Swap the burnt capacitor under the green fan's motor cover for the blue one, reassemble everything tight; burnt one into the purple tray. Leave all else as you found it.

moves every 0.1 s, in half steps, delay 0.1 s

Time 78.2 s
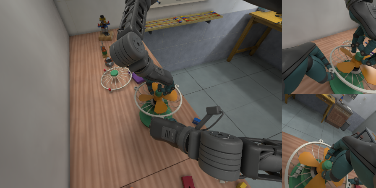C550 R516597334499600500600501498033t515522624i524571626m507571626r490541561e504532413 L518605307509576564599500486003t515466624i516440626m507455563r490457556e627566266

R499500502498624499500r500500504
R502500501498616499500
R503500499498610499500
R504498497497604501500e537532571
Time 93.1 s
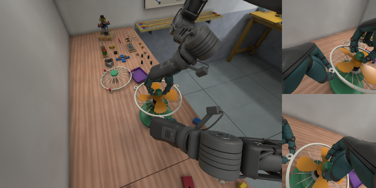C550 R515596334500600498401500516033t515523624i523571626m506570625r490540566e550573419 L518605307509576564599499486003t516466625i516440626m507455563r490457556e627566266

hold
R500500500500498500500t500503500i500496500m500496500
R499502502t500504500i500495500m500495500
R499502502500496500500t500504500i500495500m500495500
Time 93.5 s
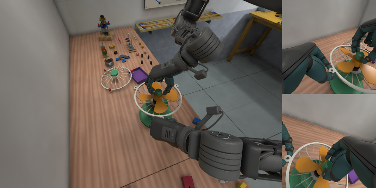C550 R515596335499600500402500520030t515524624i523569626m506569626r490540566e550573418 L518605307509576564599499486003t515466625i516440626m507455563r490457556e627566266

R500500500500490500500t500504500i500494500m500495500
R500500500500474500500t500499500i500494500m500495500
R500500500500456500500i500494500m500495500e473490544
R500500500500424500500t500504499i500498499m500498499
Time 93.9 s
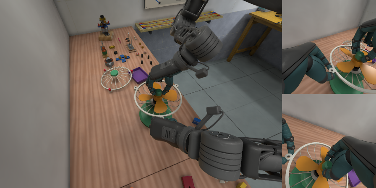C550 R515597335499600500400499507022t516526624i524563626m506563626r490540566e548572423 L518605307509576564599499486003t515466625i516440626m507455563r490457556e627566266

R500500500500394500500t500513497i499495497m500495497r500500498
R502500501501378498500t501520495i499492497m500493496r500500497e431450608
R502498501500376500500t501519495i498491497m500492496
R500498500498378499500i498490497m500491496r500500497
